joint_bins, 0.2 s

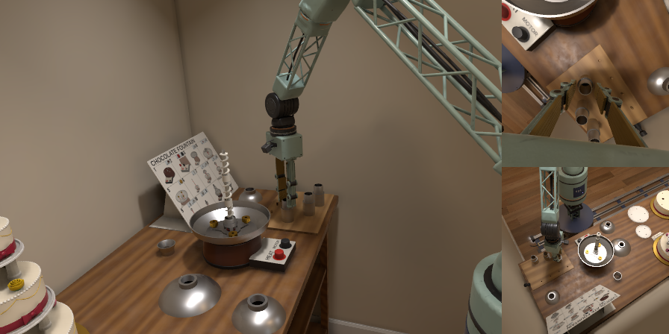R joints 38 45 100 -1 35 98, 659 -486 100, 0 0 -100, 71 -71 0, 50. Torso joints 103. Camera 286 708 665, 37 -87 -33, -93 -36 -7

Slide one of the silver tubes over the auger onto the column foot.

128 128 128 128 128 128 32 128
